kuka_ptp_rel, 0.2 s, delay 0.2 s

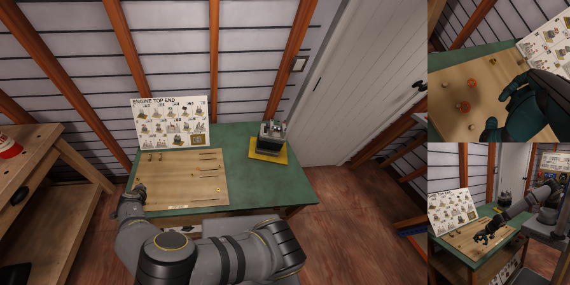R joints -103 56 -43 94 3 22 62, 303 452 52, 0 -2 -100, 96 27 -1, 16, tips 14 19 90, 14 60 92, 5 37 62. Torso joints 577. Base. Camera 16 156 745, 65 -4 -76, -6 -100 0

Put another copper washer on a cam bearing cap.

PTP_REL {A1 0.04, A2 -0.01, A3 0.01, A4 -0.02, A5 0.01, A6 0.01, A7 -0.05}
GRIP(16.7)
